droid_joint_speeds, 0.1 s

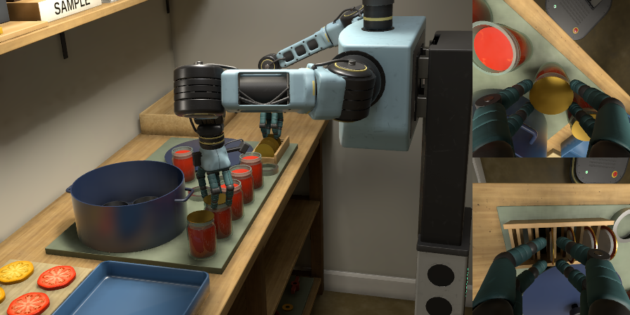R joints 93 73 -118 81 -78 65 91, 454 -466 81, -1 10 -99, -5 99 10, 12, tips 19 -14 131, 19 15 131, -19 14 131, -19 -14 131. L joints 99 33 -117 110 90 -66 28, 416 98 121, 0 0 -100, -68 74 0, 49, tips 19 33 131, 19 -33 131, -19 -33 131, -19 33 131. Torso joints 798. Base. Camera -155 1386 777, 34 -86 -37, -94 -35 -6

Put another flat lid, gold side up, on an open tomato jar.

[0.10, -0.04, -0.16, -0.03, 0.07, -0.06, -0.02, 0.89, 0.000, 0.000, 0.000, 0.000, 0.000, 0.000, 0.000, 0.000, 0.000, 0.000, 0.000, 0.000, -0.01, 0.00, -0.01, -0.02, -0.01, 0.01, -0.02, 0.69, 0.000, 0.000, 0.000, 0.000, 0.000, 0.000, 0.000, 0.000, 0.000, 0.000, 0.000, 0.000, 0.007, 0.000, 0.000, 0.00]
